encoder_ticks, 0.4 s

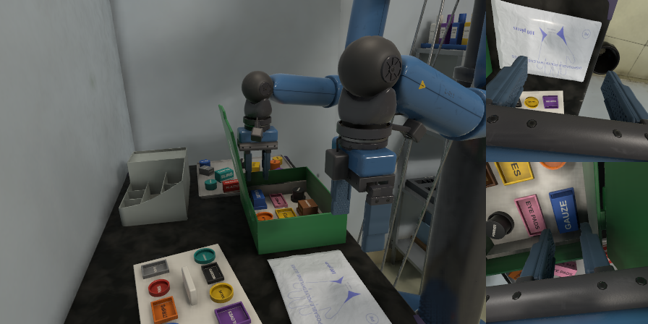R joints -19 2 99 -1 -98 110, 434 -92 86, 4 0 -100, 100 -2 4, 34. L joints 17 -8 123 0 -113 -17, 361 301 160, 2 1 -100, 0 100 1, 94. Torso joints 744. Base. Camera 581 717 432, -13 -93 -35, -99 16 -5
1826,2065,3171,2042,934,3304,34,2238,1954,3442,2046,760,1856,94,744,0,0,2048

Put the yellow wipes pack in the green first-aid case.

1978,2020,3253,2045,886,3225,53,2239,1954,3442,2046,760,1856,94,744,0,0,2048
